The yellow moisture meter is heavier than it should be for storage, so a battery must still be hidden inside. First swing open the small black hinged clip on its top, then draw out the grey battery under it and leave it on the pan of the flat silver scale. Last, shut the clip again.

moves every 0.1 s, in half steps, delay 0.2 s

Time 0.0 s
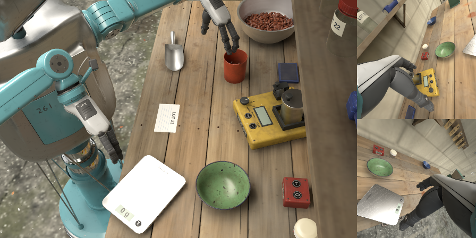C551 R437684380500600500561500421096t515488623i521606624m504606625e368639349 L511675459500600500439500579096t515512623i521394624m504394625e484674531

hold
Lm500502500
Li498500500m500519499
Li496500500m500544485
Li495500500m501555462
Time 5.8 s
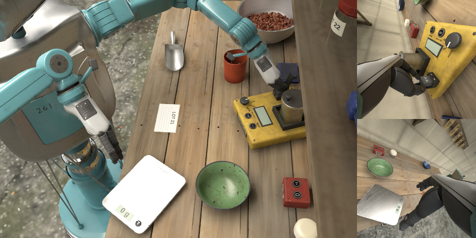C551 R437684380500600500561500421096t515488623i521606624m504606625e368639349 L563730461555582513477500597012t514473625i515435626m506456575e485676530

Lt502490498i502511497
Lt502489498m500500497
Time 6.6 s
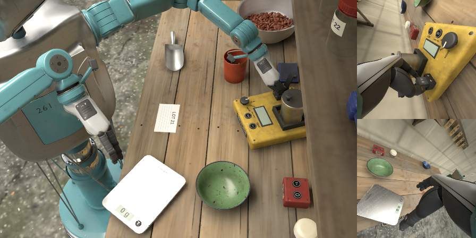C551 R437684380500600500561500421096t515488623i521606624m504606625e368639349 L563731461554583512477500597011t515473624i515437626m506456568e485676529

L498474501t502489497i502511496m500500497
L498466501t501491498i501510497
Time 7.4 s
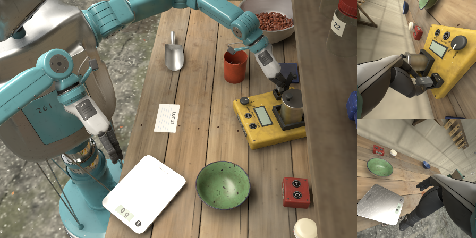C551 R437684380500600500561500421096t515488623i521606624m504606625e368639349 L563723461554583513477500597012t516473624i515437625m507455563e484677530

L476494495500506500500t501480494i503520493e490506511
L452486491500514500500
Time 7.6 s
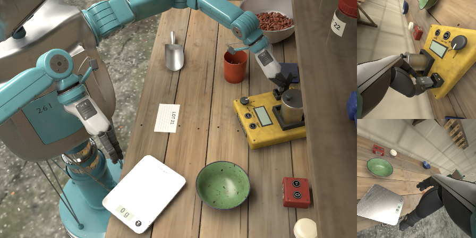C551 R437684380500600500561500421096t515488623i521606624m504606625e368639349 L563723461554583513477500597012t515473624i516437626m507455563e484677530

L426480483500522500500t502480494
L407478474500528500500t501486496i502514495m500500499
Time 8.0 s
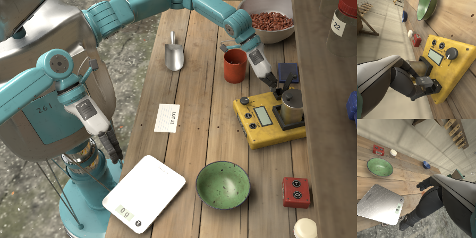C551 R437684380500600500561500421096t515488623i521606624m504606625e368639349 L551720458556583506489500599012t515473624i515438625m507455563e478683535

L407494443500532500500t502480494i504520493e497496503
L410498437501532502500i503520493
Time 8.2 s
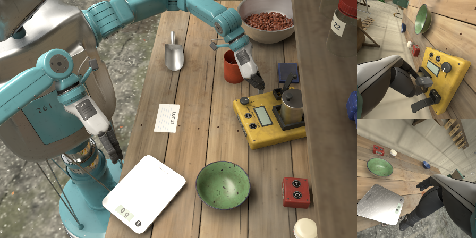C551 R437684380500600500561500421096t515488623i521606624m504606625e368639349 L538718452556583498504500600012t515473624i516438626m507455562e476684537

L412502432501530502500t501483495i502517494
L414502431498530501500t501485496i501515495
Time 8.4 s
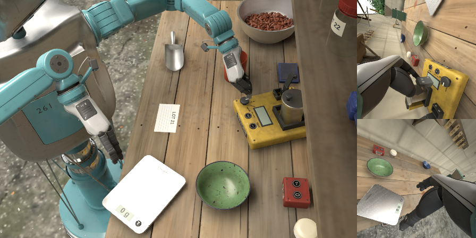C551 R437684380500600500561500421096t515488623i521606624m504606625e368639349 L530717447556583493513500599012t515473624i517438626m507455562e477683536

L416502430498532501500t501487497i502513496
L416502430501532502500t501485496i502515495
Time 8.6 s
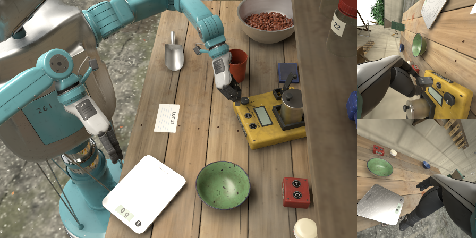C551 R437684380500600500561500421096t515488623i521606624m504606625e368639349 L519718437554583485526500597012t515473624i515438626m507455562e479682535

L417504432501530502500t501483495i503517494
L415504433498530501500t501480494i503519493
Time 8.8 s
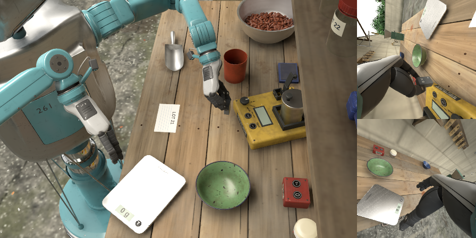C551 R437684380500600500561500421096t515488623i521606624m504606625e368639349 L512718432553583481535500594012t515473624i515438626m507455562e483678531

L415502433498530501500t502480494
L417502432500530500500i504520493
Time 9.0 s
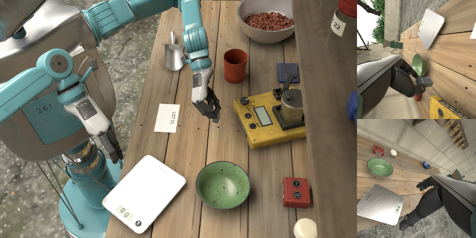C551 R437684380500600500561500421096t515488623i521606624m504606625e368639349 L500718422549583474547500588012t515473624i515438625m507455562e488672526

L416502430500532500500e543434410
L416502430498532501500
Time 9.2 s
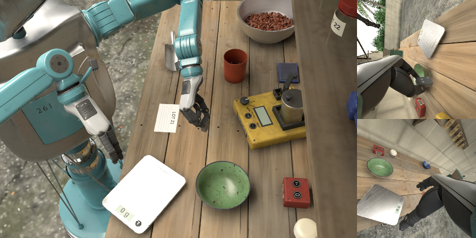C551 R437684380500600500561500421096t515488623i521606624m504606625e368639349 L491718415546583469557499582011t515473624i516438626m507455562e493664518

L416502430498530501500
L416502430500530500500e519446386
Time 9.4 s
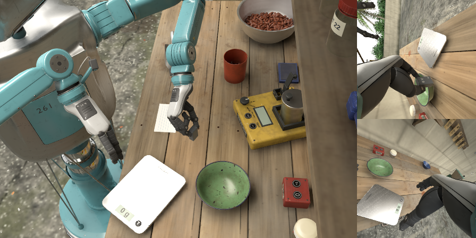C551 R437684380500600500561500421096t515488623i521606624m504606625e368639349 L484719409543583465564499577011t515473624i517438626m507455562e497658508

L416502430500530500500e508448382
L419506431498530501500e498460384
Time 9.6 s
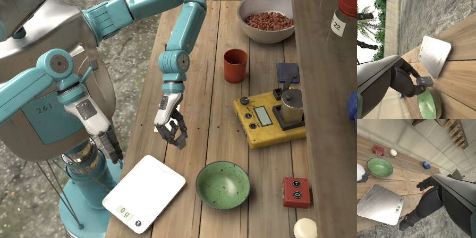C551 R437684380500600500561500421096t515488623i521606624m504606625e368639349 L475719401539583460572499569011t515473624i518438626m507455562e499652495

L424526438499530503500e498494393
L433546444499526503500e499526404
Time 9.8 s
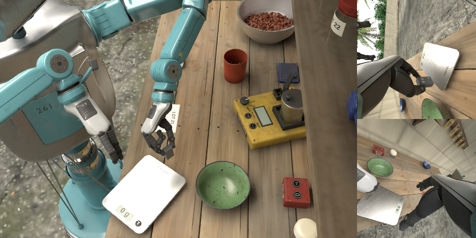C551 R437684380500600500561500421096t515488623i521606624m504606625e368639349 L466719393535583456579499561011t515473624i518438626m507455562e499647483

Re500500500 L457560462498516501500e503550433
L481566482e499540454
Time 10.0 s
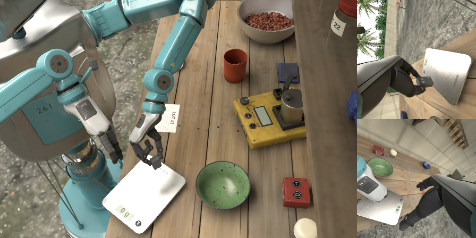C551 R437684380500600500561500421096t515488623i521606624m504606625e368639349 L457723387529583453586500552011t515473624i518438626m507455562e499649472

L496556495499502498500t503480494e496518467
L498540501500502500500e496508477
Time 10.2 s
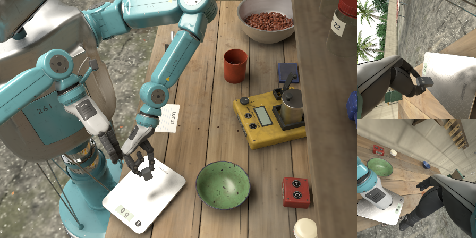C551 R437684380500600500561500421096t515488623i521606624m504606625e368638350 L453730383527583451588500548011t515473624i518438626m507455562e499654466

L500526500t503483495i500517494e496504486
L504514498t503489497i499511496e495498489
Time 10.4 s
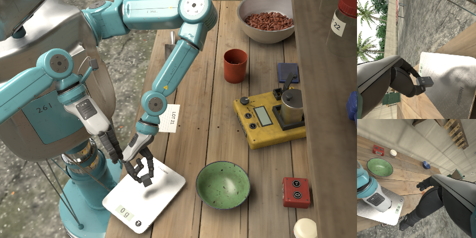C551 R437684380500600500561500421096t515488623i521606624m504606625e368639349 L453736383526583451588500547011t515473624i518438626m507455562e498655463

Lt503491498i500509497
Lt502490498
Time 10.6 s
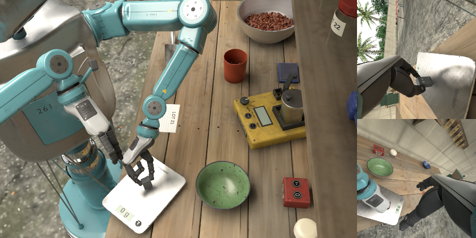C551 R437683380500600500561500421096t515488623i521606624m504606625e368638350 L453738383526583451588500547012t516473624i516438626m507455562e498654462

Lt502488497i501511497
Lt503486496i502513496
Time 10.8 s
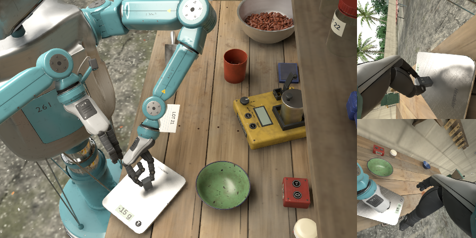C551 R436684381500600500561500421096t515488623i521606624m504606625e368638350 L453738383526583451588500547012t516473624i515437625m507455562e498654462

L501504502t502489497i502511497
Lt501497499i501504499
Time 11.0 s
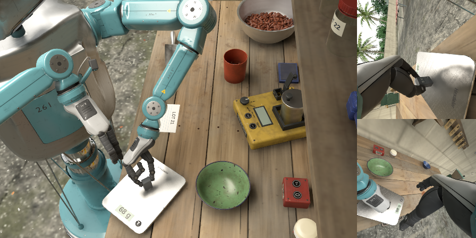C551 R437684380500600500561500421096t515488623i521606624m504606625e368638349 L453738383526583451588500547012t516473624i515437625m507455562e498654462

L500502500t500501500i500499500
Lt500502500
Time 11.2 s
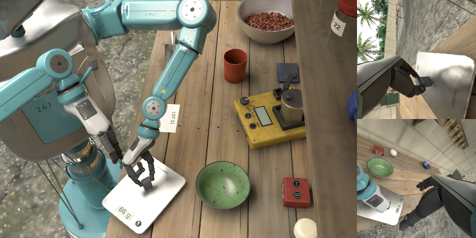C551 R437684380500600500561500421096t515488623i521606624m504606625e368638349 L453738383526583451588500547012t516473624i515437626m507455562e498654462

Lt500502500i500498500
L503498501t500502500i500498500
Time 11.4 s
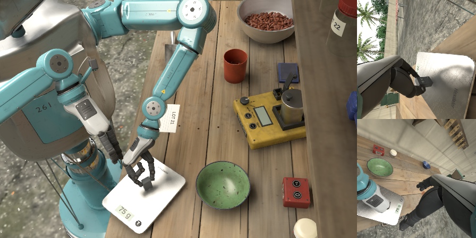C551 R437684380500600500561500421096t515488623i521606624m504606625e368638349 L453738383526583451588500547014t515475624i515436626m507455562e498654462

L501494502t500505500i500493500m500500502
L496482506t500510500i500488500m500501506
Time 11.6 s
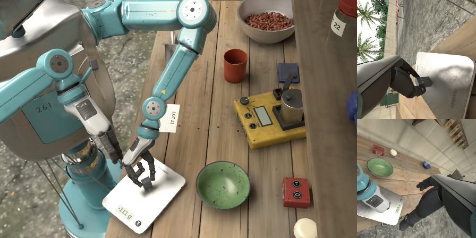C551 R437684380500600500561500421096t515488623i521606624m504606625e368638349 L453738383526583451588500547016t515476624i515435626m507455562e498654462

L495468513t500507500m500500507
L495446524500498500500m500500506
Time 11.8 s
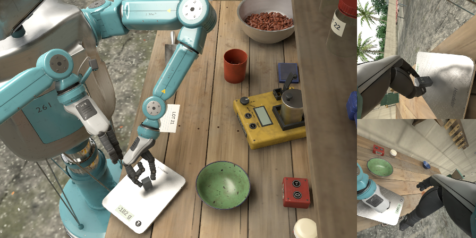C551 R437684380500600500561500421096t515488623i521606624m504606625e368638349 L453737383526583451588500547020t515478624i515431626m507455563e498653463

L499430536499496498500m500500506
L521436552499488498500m500501505
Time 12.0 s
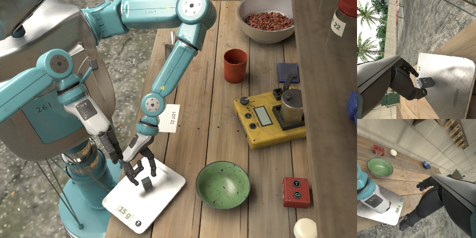C551 R437684380500600500561500421096t515488623i521606624m504606625e368638350 L452733385526583451588500547029t515484624i515424626m507456568e497648465

L547452565499478498500
L569470570499472498500
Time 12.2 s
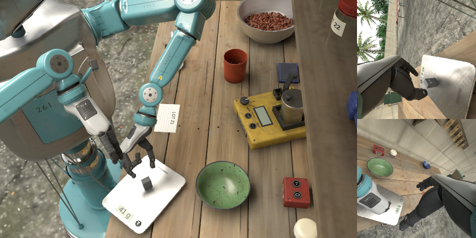C551 R437684380500600500561500421096t515488623i521606624m504606625e368638349 L453725389528583451587500549030t515484624i515423626m507456572e497641473

L580484569501470497500
L581492569501470497500
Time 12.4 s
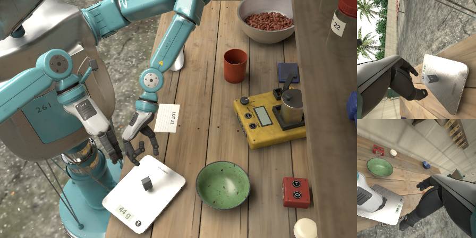C551 R437684380500600500561500421096t515488623i521606624m504606625e368638349 L459720397533582453582500557030t515484624i515423626m507456574e496639485

L583494568501470497500
L584492570499470498500e465490597
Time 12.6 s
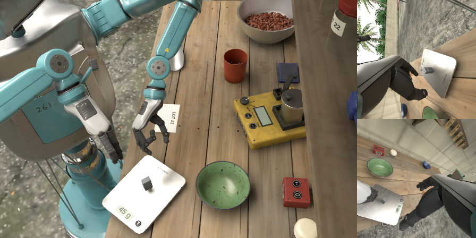C551 R437684380500600500561500421096t515488623i521606624m504606625e368638349 L470719406540582458574499568030t515484624i515423626m507456574e495638496

L584492570499468498500
L583492568501468497500
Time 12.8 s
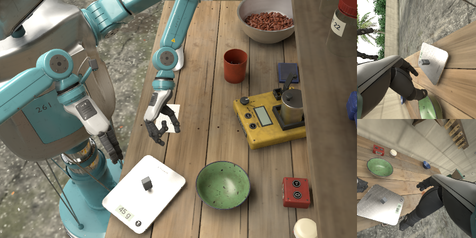C551 R437684380500600500561500421096t515488623i521606624m504606625e368639349 L477718412543581461568499573030t515484624i515423626m507456574e491638507

L585492567502468495500
L587492571500468496500
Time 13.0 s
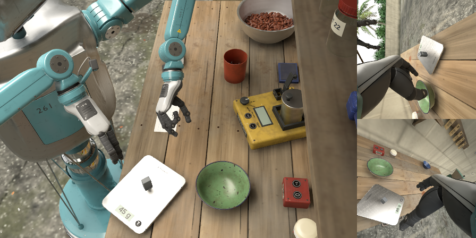C551 R437684380500600500561500421096t515488623i521606624m504606625e368639349 L488717421548581467557500582030t515484624i515423626m507456574e487637515

L587492571501468497500
L587492571501468497500
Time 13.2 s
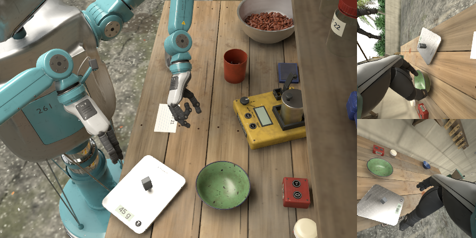C551 R437684380500600500561500421096t515488623i521606624m504606625e368639349 L494716427552580471550499587030t515484624i515423626m507456574e482635522

L586492569500468496500
L586490569500468496500
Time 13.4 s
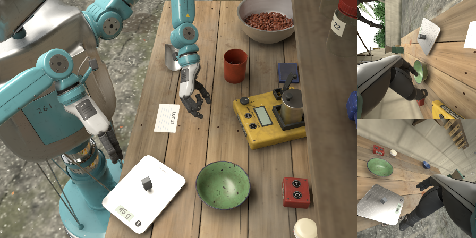C551 R437684380500600500561500421096t515488623i521606624m504606625e368639349 L504715435555580477539499592030t515484624i515423626m507456574e478633526

L585492567501470497500
L587492566501470497500
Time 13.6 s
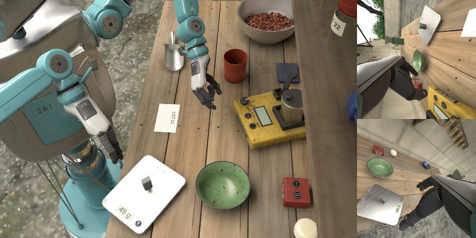C551 R437684380500600500561500421096t515488623i521606624m504606625e368639349 L515714444559579485526499597030t515484624i515423626m507456574e474632529

L589492561501468497500
L591492556500468496500
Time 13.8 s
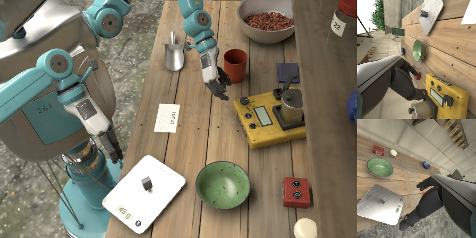C551 R437684380500600500561500421096t515488623i521606624m504606625e368639349 L522713450561579490518499598030t515484624i515423626m507456574e473631530

L595492549498470496500
L598492543499470498500
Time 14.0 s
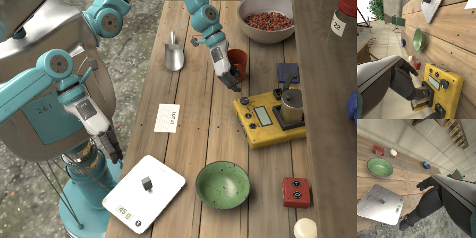C551 R437684380500600500561500421096t515488623i521606624m504606625e368639349 L532712457562578498506499600030t515484624i515423626m507456574e473631530

L598494537499470498500
L582494527499474498500
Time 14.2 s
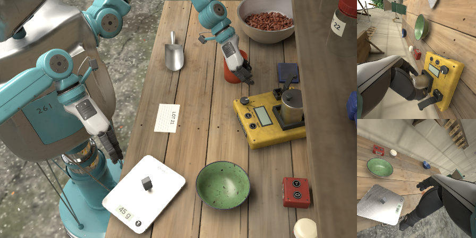C551 R437684380500600500561500421096t515488623i521606624m504606625e368639349 L543712462563578504494500600030t515484624i515423626m507456574e475631527

L562496516499482498500
L534498507501490497500
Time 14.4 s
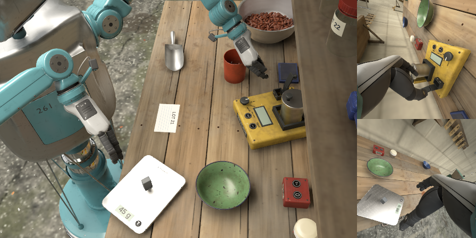C551 R437684380500600500561500421096t515488623i521606624m504606625e368639349 L555711467562577512482500598030t515484624i515423626m507456574e478631524

hold
L500498500
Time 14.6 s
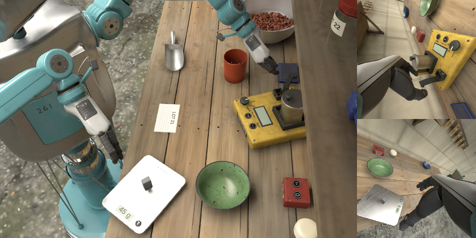C551 R437684380500600500561500421096t515488623i521606624m504606625e368639349 L559711468562577515477500597030t515484624i515423626m507456574e479631522

hold
L503500501
